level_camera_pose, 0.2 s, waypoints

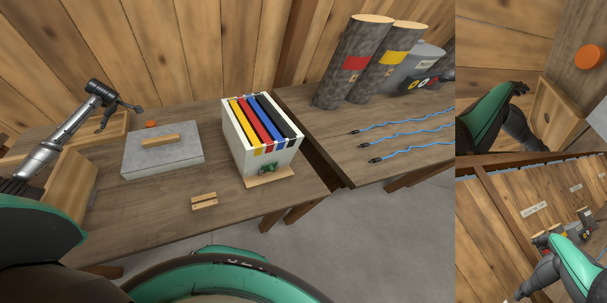R 386 96 275, -61 20 76, 69 -34 64, 96, tips 15 -12 123, 21 106 124, 4 106 125, -13 107 122, -28 104 102. L -502 395 513, -63 77 -7, 14 3 -99, 96, tips 15 23 118, 21 -111 121, 4 -112 122, -12 -113 118, -28 -110 98. Base. Head 10 47. Camera 496, -1 78 62, 100 1 0
R597524319439520576569466564096t500500500i500500500m500500500r500500500l500500500 L375599378437577493514503401096t500500500i500500500m500500500r500500500l500500500 B500500500 E500500

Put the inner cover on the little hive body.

R597524319439520577569466564096 L352604379441579482530501405096t500496502i500499500m500499500l500500499 B499501500
